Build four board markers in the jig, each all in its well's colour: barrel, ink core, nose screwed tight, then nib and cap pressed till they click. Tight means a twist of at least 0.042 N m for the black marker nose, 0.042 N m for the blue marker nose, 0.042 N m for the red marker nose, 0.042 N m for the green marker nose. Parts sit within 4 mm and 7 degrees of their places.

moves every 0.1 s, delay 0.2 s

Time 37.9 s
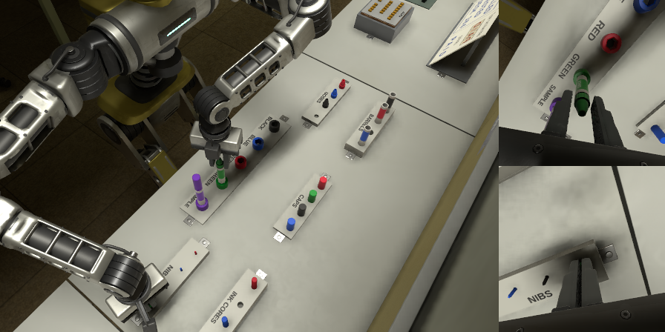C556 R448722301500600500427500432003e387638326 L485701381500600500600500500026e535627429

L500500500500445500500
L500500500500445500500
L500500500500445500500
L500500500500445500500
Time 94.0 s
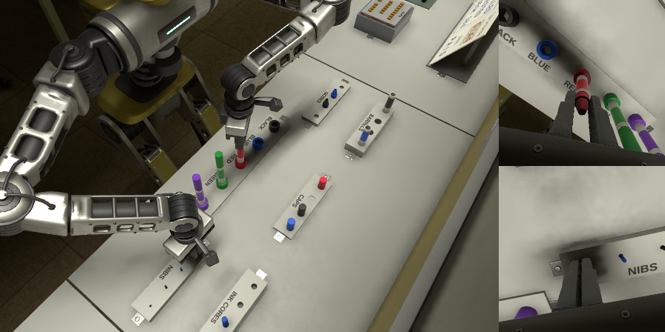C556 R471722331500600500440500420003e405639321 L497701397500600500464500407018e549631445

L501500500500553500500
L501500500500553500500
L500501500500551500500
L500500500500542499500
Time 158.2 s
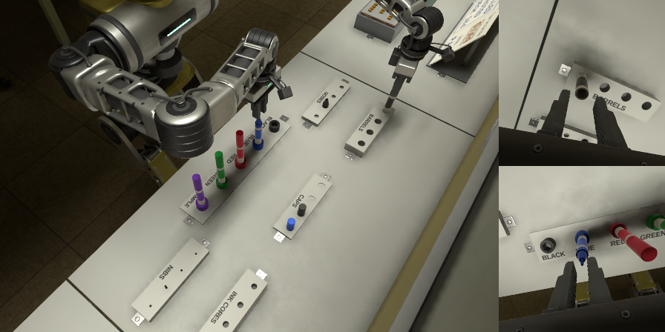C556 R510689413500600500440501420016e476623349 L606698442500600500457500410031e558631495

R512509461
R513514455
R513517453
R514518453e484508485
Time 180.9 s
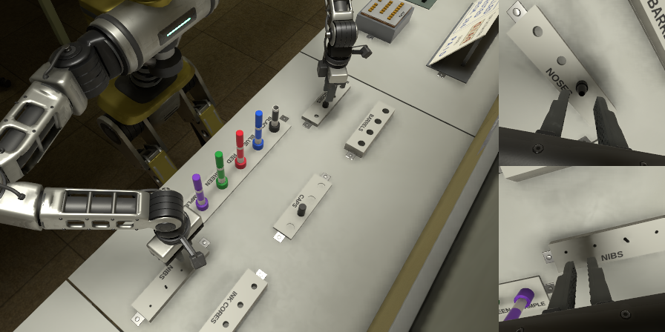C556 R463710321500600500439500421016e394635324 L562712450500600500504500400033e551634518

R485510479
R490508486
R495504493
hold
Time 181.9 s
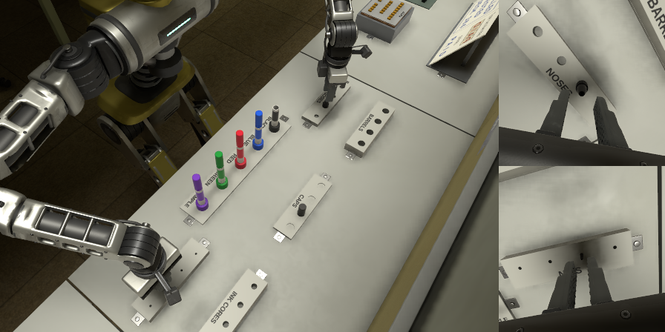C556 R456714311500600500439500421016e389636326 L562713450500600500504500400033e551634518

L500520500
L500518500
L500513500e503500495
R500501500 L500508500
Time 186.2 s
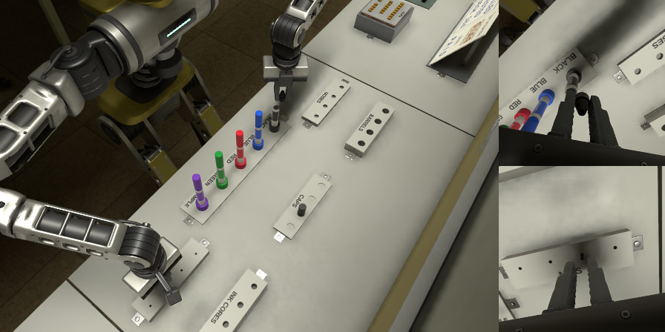C556 R456714311500600500439500421016e389636326 L524695431500600501600500509018e558626492

L495503498499485500500
L498503498499490500500
hold
hold
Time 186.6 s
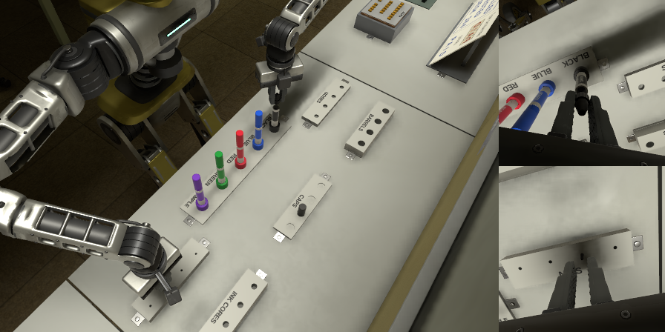C556 R456714311500600500439500421016e389636326 L522696430500600500594500533018e559627490

hold
R500506500 L500504500
R501512500 L500508500
R501516500e507499498 L500508500e500501498
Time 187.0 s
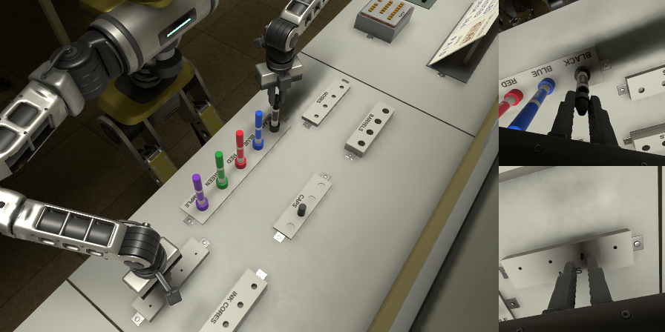C556 R456714311500600500439500421016e389637325 L522697429500600500594500535018e559627490

R500516500 L501507500
R500510499 L501506500
R500505500 L500505500
R500502500
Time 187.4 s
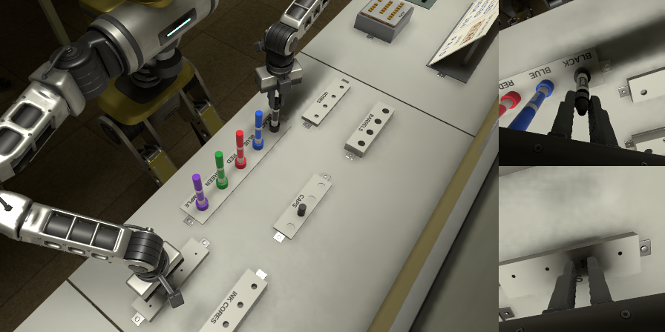C556 R456721311500600500439500421016e392637324 L522700430500600500594500535018e559628489

hold
hold
R500500500500500500484
hold
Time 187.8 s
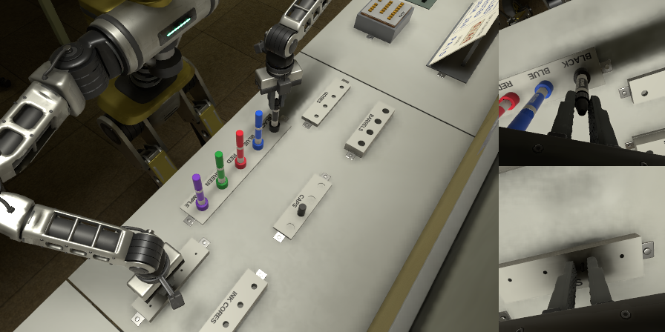C556 R456722311500600500439500421016e392637324 L522701430500600500594500535018e559628489

hold
hold
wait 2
L500502500500510500500
L500502500500522500500
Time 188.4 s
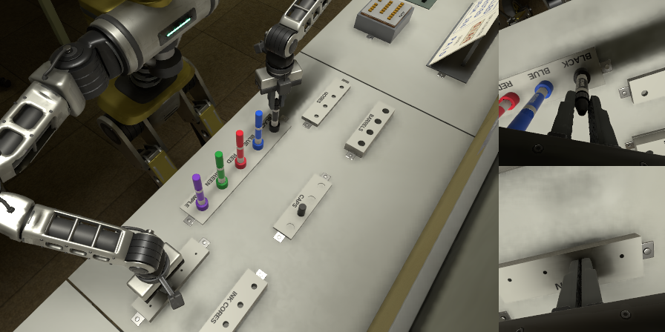C556 R456722311500600500439500421003e392637324 L522701430500600500594500535018e559628489

L500502500500536500500
L500502500500547500500e500497499
L500502500500551500500
L500502500500552500500
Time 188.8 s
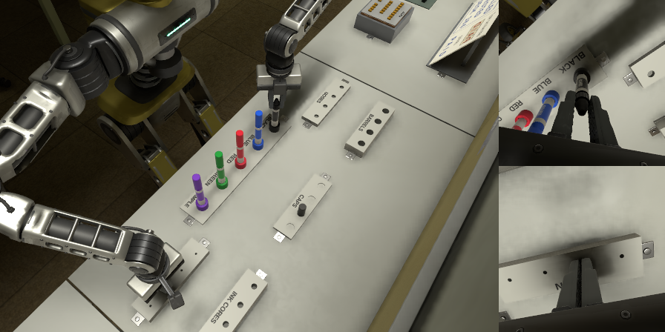C556 R456722311500600500439500421003e392637324 L522701430500600500599500485018e559628489

L500502500500552500500
L501502500500552500500e499498499
L501502500500552500500
L500502500500552500500
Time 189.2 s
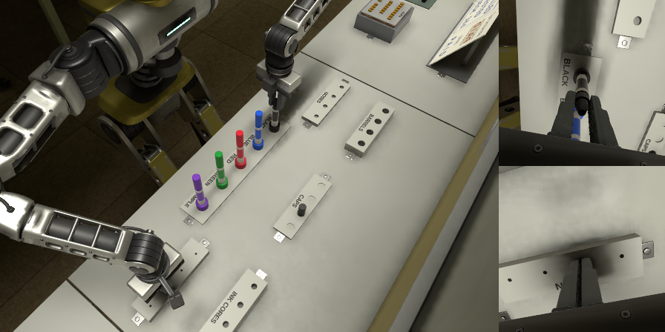C556 R456722311500600500439500421003e392637324 L522701430500600500560500420018e559627488

L500502500500552500500e500499499
L501502500500552500500
L501502500500552500500
L500502500500552500500e500497499
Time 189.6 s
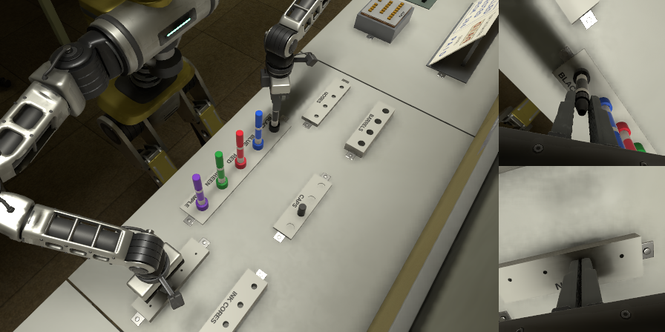C556 R456722311500600500439500421003e392637324 L522701430500600500487500401018e559626488

L500502500500552500500
L500502500500552500500
L501502500500552500500
L501502500500552500500e500497500
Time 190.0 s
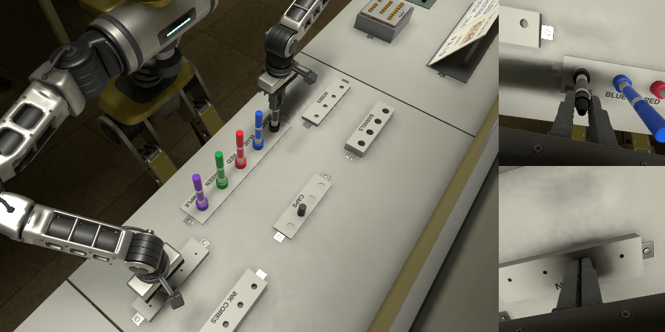C556 R456722311500600500439500421003e392637324 L522701430500600500421500439018e559626488

L500502499500551500500
L500502499500550500500
L500502500499541500500
L500502500499528500510
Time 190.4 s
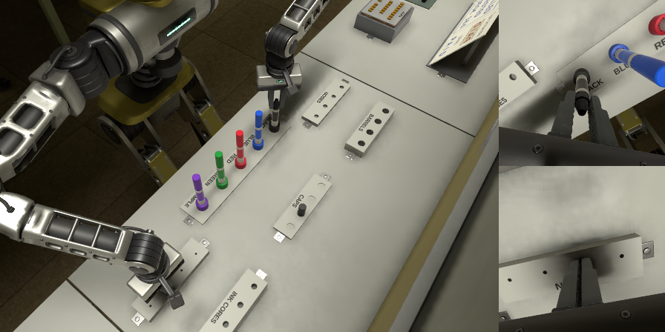C556 R456722311500600500439500421003e392637324 L522701430500600501401500510018e559625488

L500502500500505500508e500498499
L500502499500483500500e500498498
L500500499500464500500
L500500500499451500500
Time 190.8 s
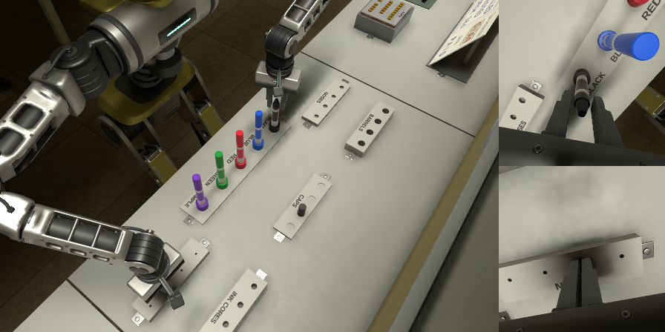C556 R456722311500600500439500421003e392637324 L522701430500600500402500521026e559624487

L500500501499446500500
L500500500500445500500e500500499
L500500500500445500500
R500500500 L500500500500445500500
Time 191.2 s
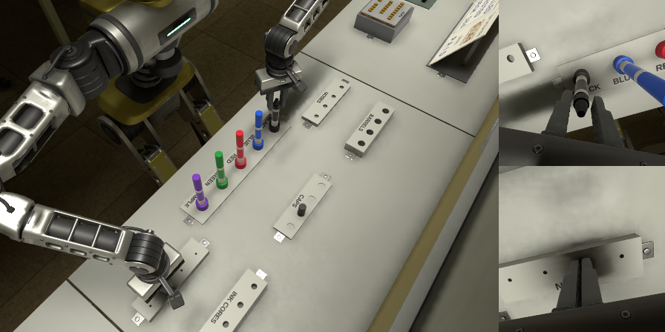C556 R456722311500600500439500421003e392637324 L522701430500600500416500446026e559626488

L500500500500445500500e501501502
L501500500500445500500
L500500500500445500500
L500500500500445500500e501501501
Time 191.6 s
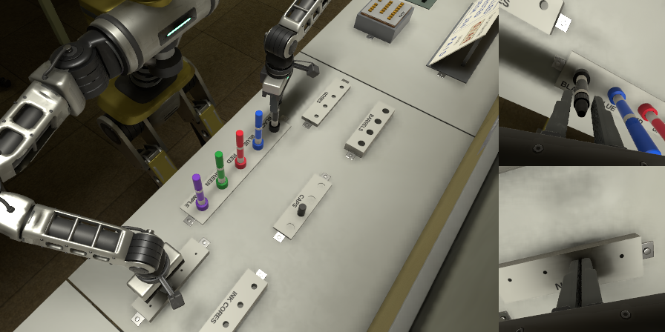C556 R456722311500600500439500421003e392637324 L522701430500600500483500401026e559626488

L500500500500445500500
L500500500500445500500
L500500500500445500500e500501501
L500500500500445500500
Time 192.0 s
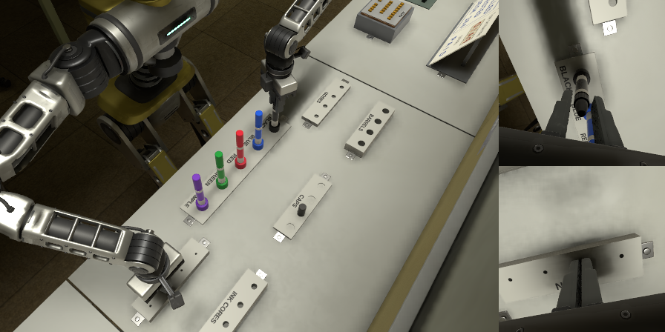C556 R456722311500600500439500421003e392636324 L522701430500600501561500421026e559628488

L500500500500446500500
L500500500500446500500
L500500500500445500500e500500500
L500500500500445500500
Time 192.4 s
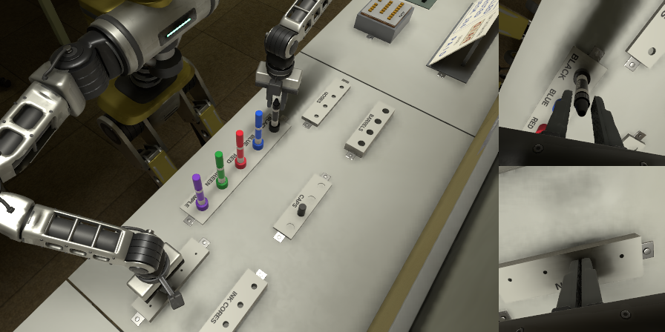C556 R456722311500600500439500421003e392637324 L522701430500600501600500491026e559629489

L500500500500445499500
L500500500500445499500
L500499500500445500500e500499501
L500500500500445500500
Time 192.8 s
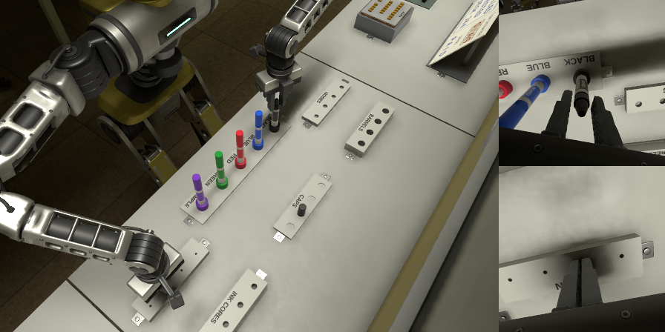C556 R456722311500600500439500421003e392636324 L522701429500600500573500568026e559630489

L500500500500445500500
L500500500500445500500
L500500500500445500500e500501500
L500500500500447500500
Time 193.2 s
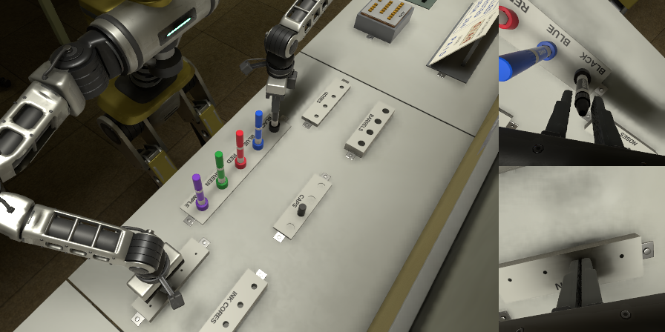C556 R456722311500600500439500421003e392637324 L522701430500600500499500600026e559631489

L500500500500457500500
L500500500500470500500
L500500500500484500500
hold
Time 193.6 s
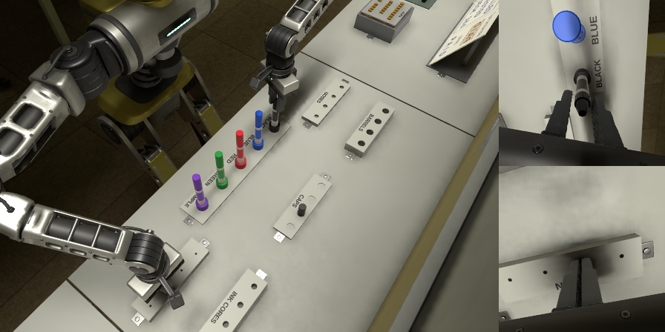C556 R456722311500600500439500421003e392637324 L522701430500600500439500579026e559631490

hold
L499500500500511500488
L499500500500524500500e500496499
L500500500500538500500
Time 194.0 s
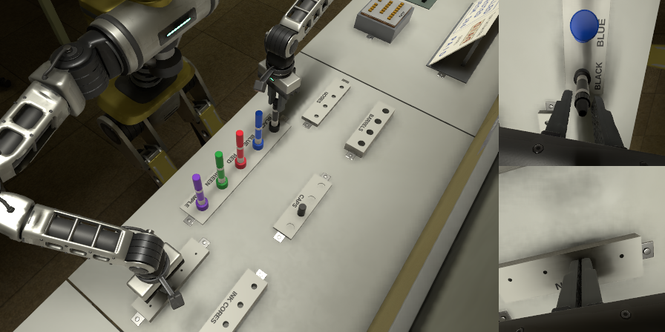C556 R456722311500600500439500421003e392637324 L522701430500600500440500580018e559631490

L500500500500548500500
L500500500500553500500
L500500500500554500500e500495499
L500500500500554500500
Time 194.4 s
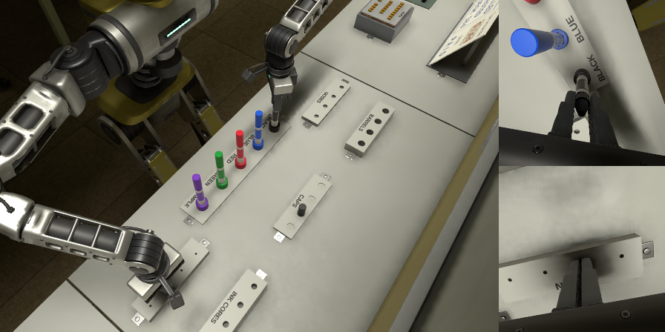C556 R456722311500600500439500421003e392637324 L522701430500600500503500600018e559631489

L500500500500554500500
L500501500500554500500
L500500500500554500500e500496500
L500500500500554500500
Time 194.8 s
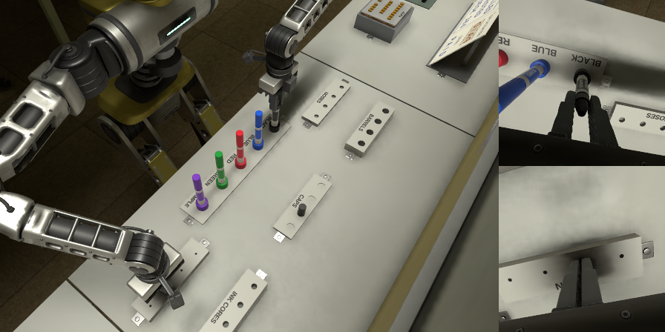C556 R456722311500600500439500421003e392636324 L522701430500600500575500566018e559630489

L500500500500554500500
L500500500500554500500
L500500500500554500500e500496499
L501500499500554500500
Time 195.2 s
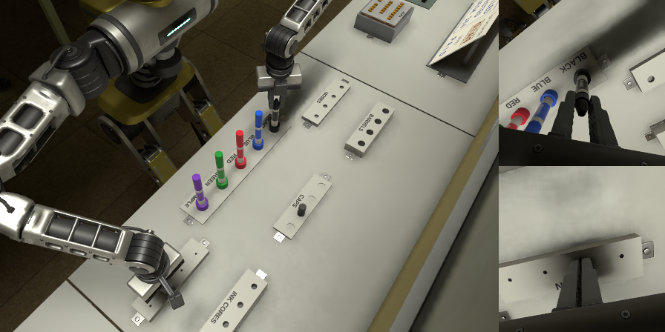C556 R456722311500600500439500421003e392637324 L522701430500600500600500490018e559629489

L501500499500554500500
L500500500500554500500e500497500
L500500500499554500500
L500500500499554500500
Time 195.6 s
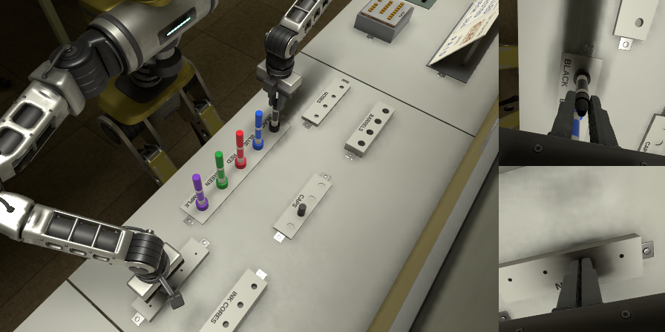C556 R456722311500600500439500421003e392636324 L522701430500600501561501421018e559627488

L500500499500554500500e500497499
L500500499500555500500
L500500499500555500500
L500500500499554500500e500497502
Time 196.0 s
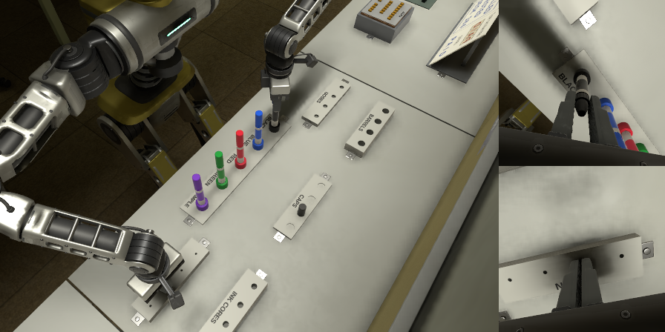C556 R456722311500600500439500421003e392637324 L522701430500600501483501401018e559626488

L500500500499554500500
L500500500500554500500
L500500499500554500500e500497500
L500500499500554500500
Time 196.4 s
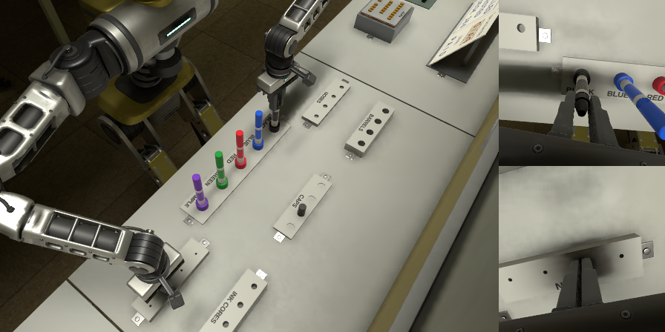C556 R456722311500600500439500421003e392637324 L522701430500600500417500445018e559626488

L500500500500552500500
L500500500500542500500
L500500500500528500510
L500500500500505500508e500497500
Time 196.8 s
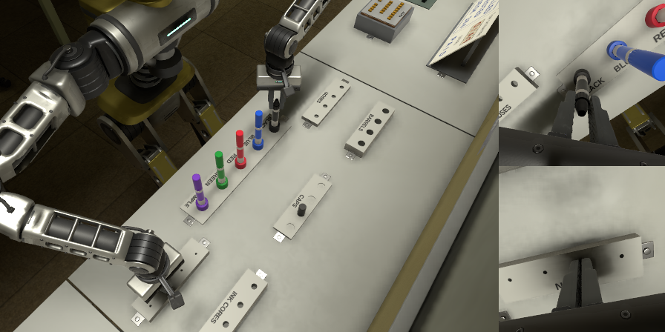C556 R456722311500600500439500421003e392637324 L522701430500600500401500515018e559625488

L500500500500483500500e500497500
L500500500500464500500
L500500500500451500500
L500500500500447500500
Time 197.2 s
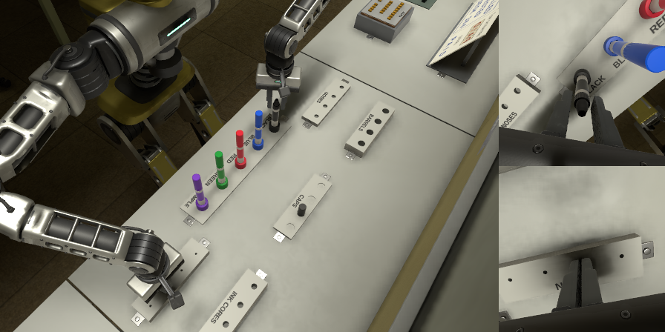C556 R456722311500600500439500421003e392637324 L522701430500600500400500497026e559625488

L500500500500446500500e501500502
L500500500499446500500
L500500500500446500500
L500500500500446500500e500501499
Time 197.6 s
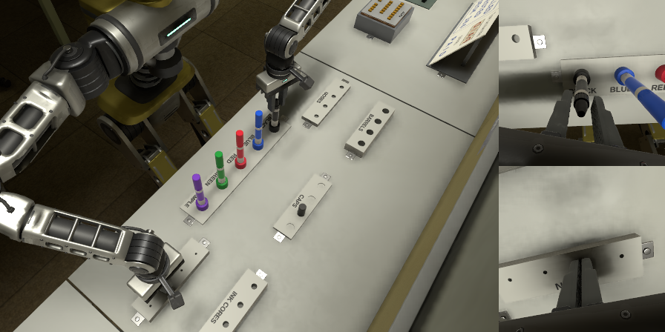C556 R456722311500600500439500421003e392637324 L522701430500600500433500425026e559626488

L500500500500446500500
L500500500500446500500
L500500500500446500500e500501500
L500500500500446500500
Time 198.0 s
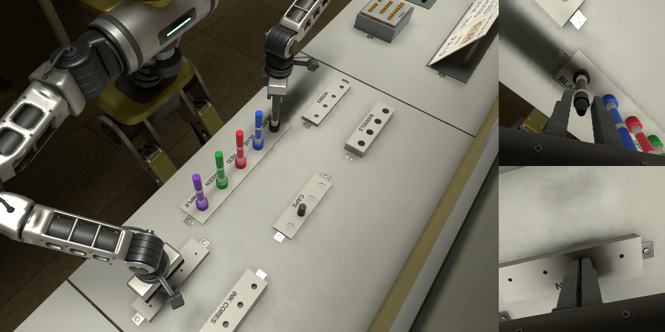C556 R456722311500600500439500421003e392637324 L522701430500600500509500400026e559627488

L500500500500446500500
L500500500500445500500
L500500500500445500500e500501501
L500500500500446500500
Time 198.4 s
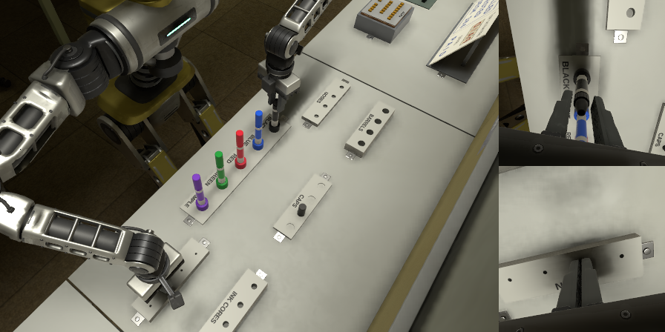C556 R456722311500600500439500421003e392637324 L522701429500600500579500439026e559628488

L500500500500446499500
L500500500500446499500e501501501
L500500500500446500500
L500499500500446500500
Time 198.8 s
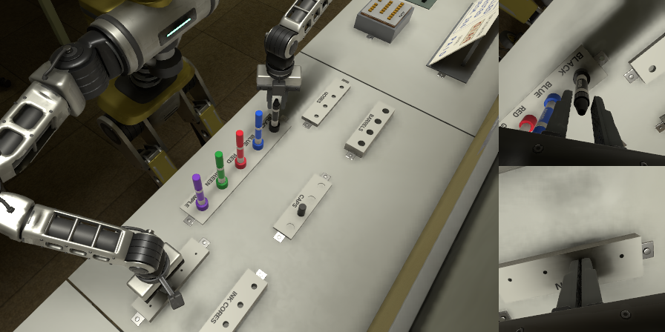C556 R456722311500600500439500421003e392637324 L522701430500600500599500516026e559629489

L500500500500446500500e500500500
L500500500500446500500
L500500500500446500500
L500500500500446500500
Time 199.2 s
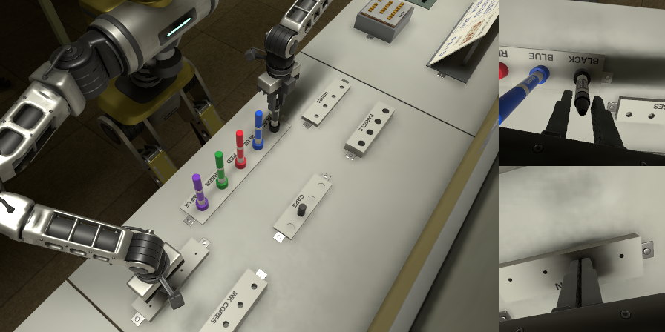C556 R456722311500600500439500421003e392637324 L522701430500600500556500583026e559629489

L500500500500446500500e500500500
L500500500500446500500
L500500500500448500500
L500500500500458500500
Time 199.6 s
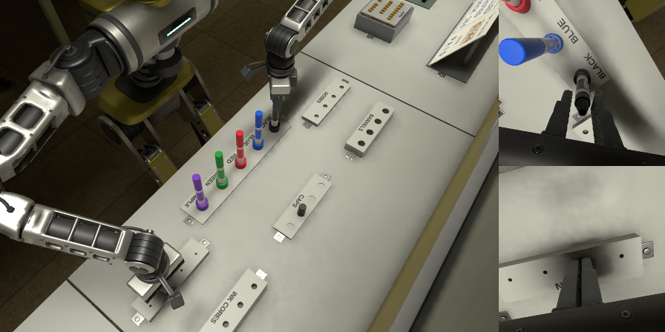C556 R456722311500600500439500421003e392636324 L522701429500600500478500597026e559630489

L500500500500470500500
L500500500500484500500
hold
hold
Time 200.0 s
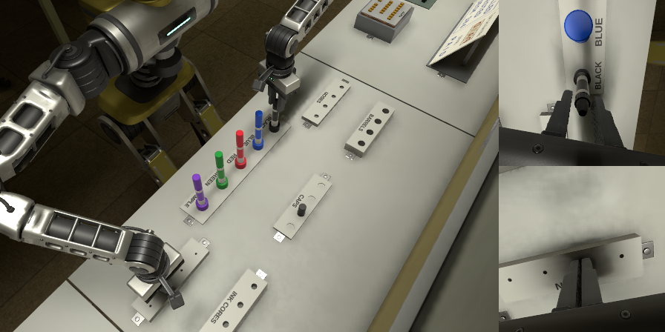C556 R456722311500600500439500421003e392636324 L522701430500600500436500577026e559632490

L500500500500516500489e499496497
L500500500500532500500
L500500500500544500500
L500500500500551500500
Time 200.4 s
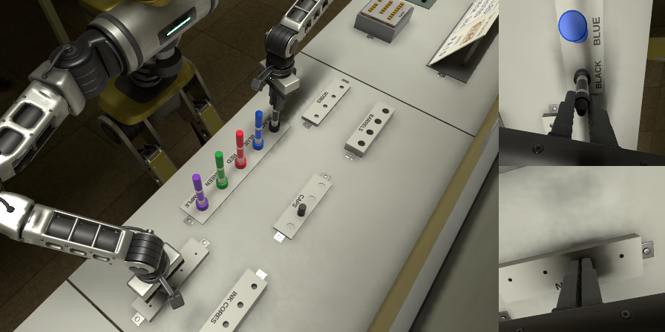C556 R456722311500600500439500421003e392636324 L522701430500600500455500589018e559631489

L500500500500554500500e499496497
L500500500500555500500
L500500500500555500500
L500500500500555500500
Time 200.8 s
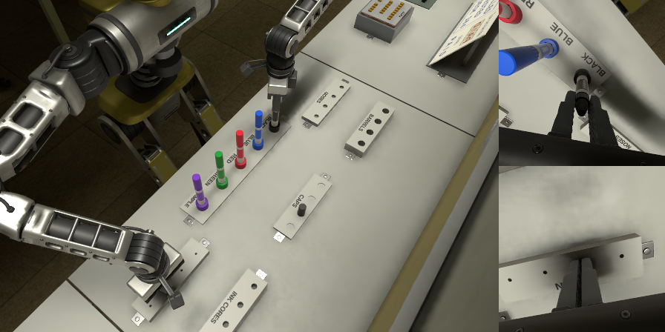C556 R456722311500600500439500421003e392636324 L522701429499600500533500595018e559630489

L500500500500555499500e500495498
L500500500499555500500
L500500500500555500500
L501500500500554500500
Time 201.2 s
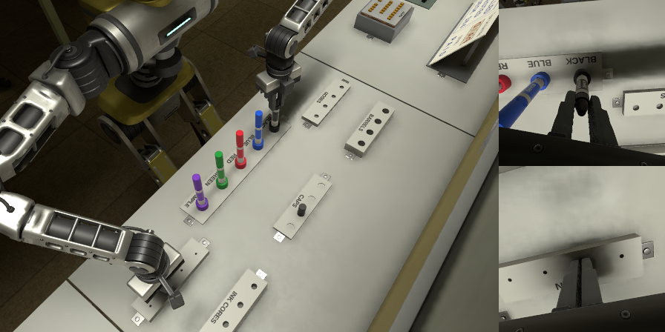C556 R456722311500600500439500421003e392637324 L522701430500600500592500540018e559629489

L501500500500555500500e500496500
L500500500499555500500
L500500499499555500500
L500500499500555500500e500496498
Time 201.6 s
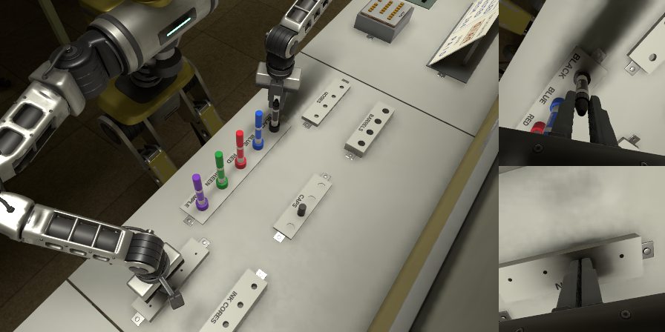C556 R456722311500600500439500421003e392637324 L522701430500600500591501459018e559628489

L500500500500555500500
L500500500499555500500
L500500500499555500500
L500500499500555500500e500496499
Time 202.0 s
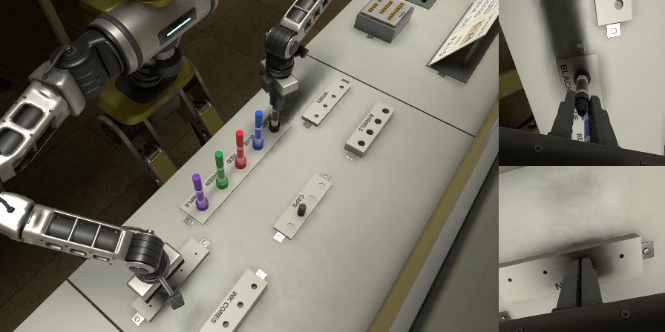C556 R456722311500600500439500421003e392637324 L522701430500600500531500405018e559627488

L500500499500555500500
L500500499500554500500
L500500500499554500500e499497500
L500500500499555501500
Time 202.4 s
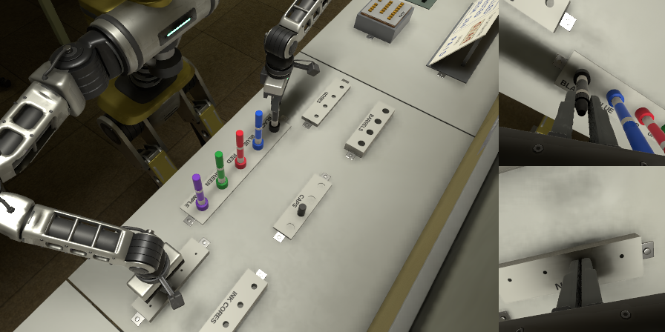C556 R456722311500600500439500421003e392637324 L522701430500600501451501413018e559626488

L500500500500555500500
L500500500500554500500
L500500500500547500500e499497499
L500500500500535500510
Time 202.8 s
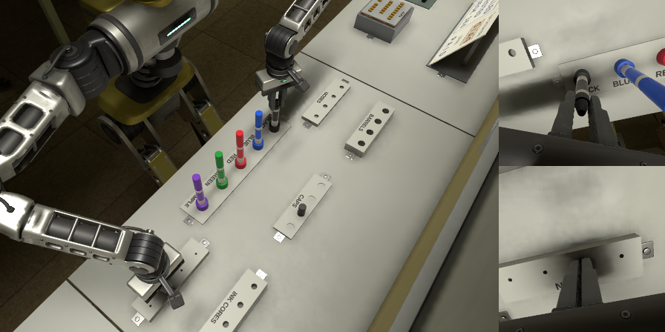C556 R456722311500600500439500421003e392637324 L522701430500600500403500477018e559626488

L499500500500507500508
L500500500500477500500
L500500500500458500500
L500500500500449500500e500500499
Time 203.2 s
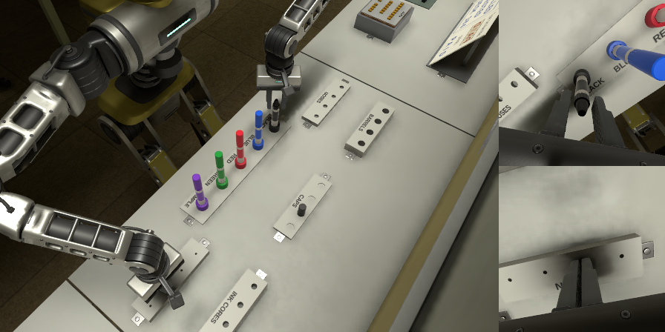C556 R456722311500600500439500421003e392637324 L522701430500600500401500489028e559625488

L500500500500446500500
L500500500500445500500
L500500500500445500500e501502502
L500500500499445500500
